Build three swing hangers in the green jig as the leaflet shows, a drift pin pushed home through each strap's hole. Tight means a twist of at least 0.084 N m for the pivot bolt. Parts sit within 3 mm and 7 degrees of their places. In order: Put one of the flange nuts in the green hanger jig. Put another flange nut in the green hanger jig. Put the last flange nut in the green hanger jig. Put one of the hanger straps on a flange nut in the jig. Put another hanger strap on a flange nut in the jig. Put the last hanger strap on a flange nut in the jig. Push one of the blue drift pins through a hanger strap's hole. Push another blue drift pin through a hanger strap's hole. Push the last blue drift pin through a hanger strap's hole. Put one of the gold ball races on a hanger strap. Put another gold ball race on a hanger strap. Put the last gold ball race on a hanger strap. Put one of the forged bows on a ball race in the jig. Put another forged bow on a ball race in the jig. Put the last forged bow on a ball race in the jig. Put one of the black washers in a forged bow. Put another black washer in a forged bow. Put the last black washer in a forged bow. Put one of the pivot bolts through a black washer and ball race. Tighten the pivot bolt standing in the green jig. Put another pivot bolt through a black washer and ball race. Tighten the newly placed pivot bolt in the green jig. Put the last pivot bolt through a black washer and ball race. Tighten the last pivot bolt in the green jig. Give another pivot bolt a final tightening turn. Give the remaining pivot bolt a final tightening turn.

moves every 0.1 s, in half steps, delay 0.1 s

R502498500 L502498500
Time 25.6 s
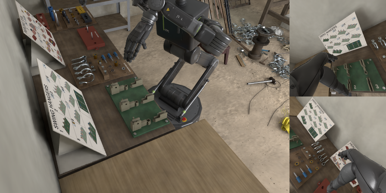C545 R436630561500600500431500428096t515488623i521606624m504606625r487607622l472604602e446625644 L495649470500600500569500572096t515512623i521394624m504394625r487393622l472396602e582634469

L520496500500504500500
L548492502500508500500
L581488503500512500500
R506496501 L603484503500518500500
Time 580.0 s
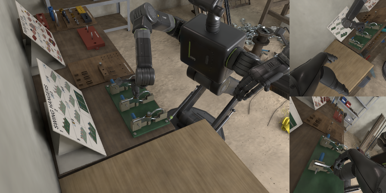C545 R496695450500600500480500598005t514537624i524556625m506556625r490543555l478542551e503620497 L597637398500600500598500521096t515512623i521394624m504394625r487393622l472396602e665651398

Rt500498500i500502500m500502500
R500498502t501498500i500502500m500503500
Rt501496500i500504500m500504500
hold
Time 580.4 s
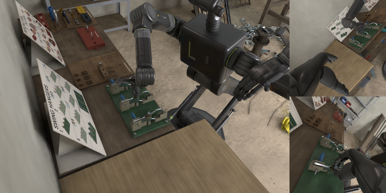C545 R496695451500600500480500598010t514535624i525559625m506559625r490543555l478542551e503620498 L597637398500600500598500521096t515512623i521394624m504394625r487393622l472396602e665651398

Rr500499504l500499503
Rm500501500
Rt500499500i499501500r500498507l501498506
R500494504r500499504l501499503
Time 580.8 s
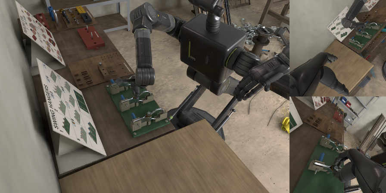C545 R496695450500600500480500598016t515532624i524562625m506562625r490542558l478541553e503620497 L597637398500600500598500521096t515512623i521394624m504394625r487393622l472396602e665651398

R500492504500488500500r500500502
R500492504500448500500t500499500m501501500r500500502l500500502e475506518
R500492504500410500500e469498531
R500494504500392500500r500500502e469488541
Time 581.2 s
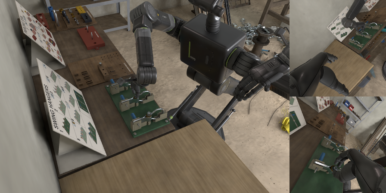C545 R496694451500600500466500594017t515531624i523563625m506563625r490541562l478540556e502620499 L598637397500600500598500521096t515512623i521394624m504394625r487393622l472396602e665652398

R502492504500390500500r500500502l500500502
R504496504500390500500
R502494502500388500500l501500501
R500496504500390500500r500499501
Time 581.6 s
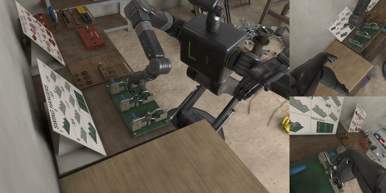C545 R497694451500600500410500543018t515530624i523563625m507564625r490541565l478539559e496617509 L597637398500600500598500521096t515512623i521394624m504394625r487393622l472396602e665652398

R498498504500390500500e457494582
R499498506500390500500
R499498506500390498500e448520597
R500498504500390498500
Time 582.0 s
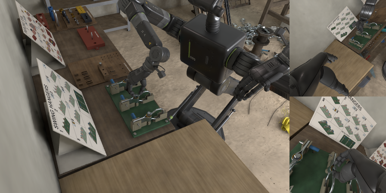C545 R497694451500600501406500467018t515530624i523563625m507564625r490540566l479539559e487616525 L597637398500600500598500521096t515512623i521394624m504394625r487393622l472396602e665652398

R498498504500392498500e454540592
R496498504498400500500
R496498504498408498500
R498500502500414498500e476544542
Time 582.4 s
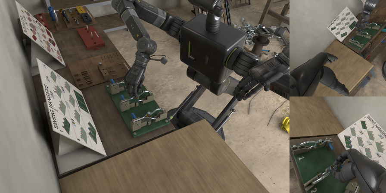C545 R497693452499600501454500411018t515530624i523563625m507564625r490540566l479539559e477623543 L597637398500600500598500521096t515512623i521394624m504394625r487393622l472396602e665652398

R496500500500418498500
R498500500500420498500e471572515
R496498500500418498500e466604499
R496498502500414498500e470616479
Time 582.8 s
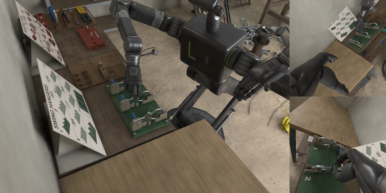C545 R496693451499600501511501401018t515530624i523563625m507564625r490540566l479539559e472634550 L598637398500600500598500521096t515512623i521394624m504394625r487393622l472396602e665652398

R496498502500406498500e481606462
R498500504500398500500
R500500502500390500500
R500498500500388500500e516520406
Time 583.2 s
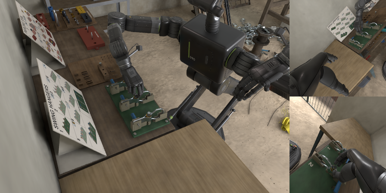C545 R496693452500600501569501428018t515530624i523563625m507564625r490540566l479539559e468654543 L597637398500600500598500521096t515512623i521394624m504394625r487393622l472396602e665652398

R502500500500388500500
R502500500500388500500e533490395
R500502500502388500500
R500500500500388502500e547470400
